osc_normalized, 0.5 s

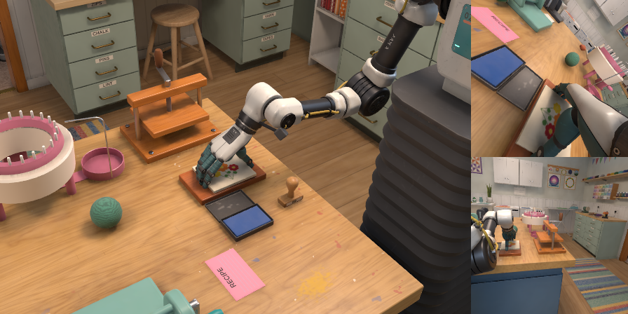R 480 -312 27, 1 -7 -100, 100 1 1, 96, tips 16 -27 115, 21 116 118, 4 116 120, -13 115 117, -28 108 100. Camera 1086 591 946, -45 -64 -62, -83 56 2

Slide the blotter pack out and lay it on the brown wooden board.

[-0.001, 0.000, -0.003, 0.001, -0.006, 0.000, -1.00, 0.008, -0.004, -0.004, 0.001, 0.023, -0.011, -0.001, 0.010, -0.007, 0.001, 0.011, -0.003, 0.000, 0.000, 0.000]
